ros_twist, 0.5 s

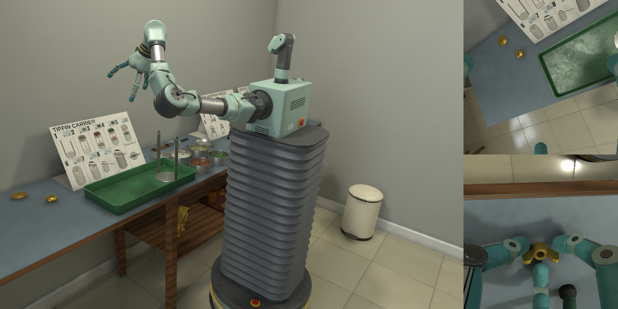R 363 -385 778, 5 7 -100, 54 84 8, 29, tips 0 -22 147, 20 12 147, -19 11 146. L 423 499 1262, 47 14 -87, 3 -99 -14, 142, tips 0 82 147, 71 -41 147, -71 -41 147. Base. Camera -668 1412 1564, 51 -78 -38, -82 -57 7

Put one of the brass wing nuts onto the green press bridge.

right_twist: {linear: {x: 0.002, y: 0.000, z: 0.000}, angular: {x: 0.01, y: -0.01, z: 0.02}}
right_gripper: {position: 0.012}
right_thumb: {thumb_x: 0.000, thumb_y: 0.015, thumb_z: 0.000}
right_index: {index_x: -0.012, index_y: -0.007, index_z: 0.000}
right_middle: {middle_x: 0.010, middle_y: -0.006, middle_z: 0.000}
left_twist: {linear: {x: 0.000, y: 0.000, z: 0.000}, angular: {x: 0.00, y: 0.00, z: 0.00}}
left_gripper: {position: 0.142}
left_thumb: {thumb_x: 0.000, thumb_y: 0.000, thumb_z: 0.000}
left_index: {index_x: 0.000, index_y: 0.000, index_z: 0.000}
left_middle: {middle_x: 0.000, middle_y: 0.000, middle_z: 0.000}
cmd_vel: {linear: {x: 0.000, y: 0.000}, angular: {z: 0.000}}
